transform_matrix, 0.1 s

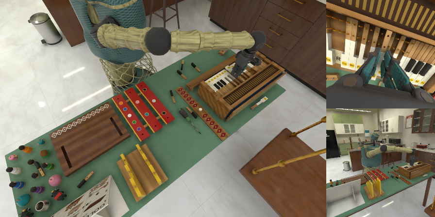R 896 18 145, -1 0 -100, -37 -93 0, 12. Base. Camera 873 -785 890, -27 41 -87, 85 53 -1
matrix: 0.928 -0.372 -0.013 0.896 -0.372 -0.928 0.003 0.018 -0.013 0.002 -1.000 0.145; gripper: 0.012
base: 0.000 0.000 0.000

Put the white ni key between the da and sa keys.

matrix: 0.928 -0.372 -0.037 0.897 -0.371 -0.928 0.016 0.018 -0.040 -0.001 -0.999 0.141; gripper: 0.007
